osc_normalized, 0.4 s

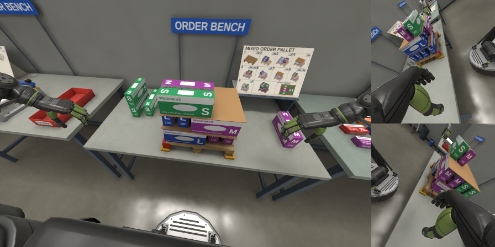R 475 -410 231, 1 -1 -100, 15 99 -1, 68, tips 15 5 125, 21 88 126, 4 88 126, -12 89 122, -27 90 109. L 402 550 254, 0 0 -100, -37 93 0, 68, tips 15 -6 124, 21 -88 125, 4 -88 125, -13 -88 122, -27 -90 109. Base. Camera 101 12 656, 68 9 -73, 14 -99 0

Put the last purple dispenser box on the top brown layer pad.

[-0.072, -0.273, -0.402, -0.008, 0.013, 0.203, -0.42, 0.000, 0.000, 0.000, 0.000, 0.000, 0.000, 0.000, 0.000, 0.000, 0.000, 0.000, 0.000, 0.000, 0.000, 0.000, 0.000, -0.002, 0.001, 0.000, 0.000, 0.000, -0.42, 0.000, 0.000, 0.000, 0.000, 0.000, 0.000, 0.000, 0.000, 0.000, 0.000, 0.000, 0.000, 0.000, 0.000, 0.000, 0.000, 0.000, 0.000]
